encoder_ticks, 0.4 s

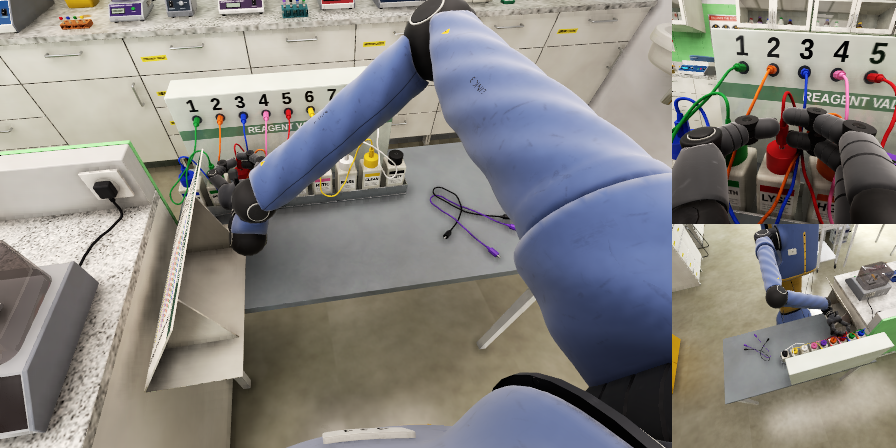R joints 92 12 -126 111 -34 -102 -112, 840 57 973, 100 1 2, 1 -100 1, 5, tips 0 -16 159, 15 8 161, -15 13 160. Torso joints 696. Base. Camera 132 -23 1507, 62 -16 -77, -25 -97 0
3099,2188,610,3314,1665,886,776,5,0,-16,159,15,8,161,-15,13,160,696,0,0,2048

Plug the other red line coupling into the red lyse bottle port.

3100,2184,603,3306,1664,891,785,0,0,-3,151,15,-4,154,-15,2,154,696,0,0,2048
